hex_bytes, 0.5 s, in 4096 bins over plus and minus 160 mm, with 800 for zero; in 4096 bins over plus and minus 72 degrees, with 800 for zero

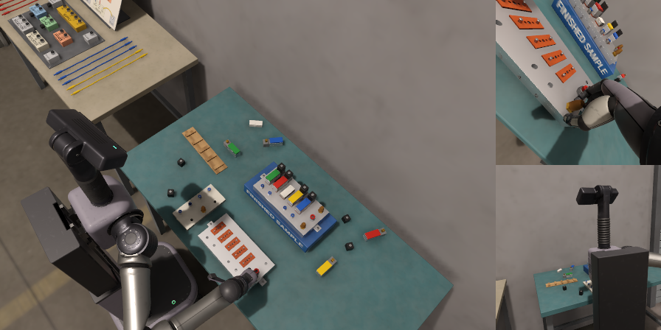R 41 1424 359, -2 100 -1, 69 2 72, 15, tips 12 20 104, 13 60 106, 5 36 62, -9 34 55. Base. Camera 2323, 3 86 51, 100 -4 0

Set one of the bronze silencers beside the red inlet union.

7FC8058097FE7FE1A9D0A800800800800800800800800800800800800800800800
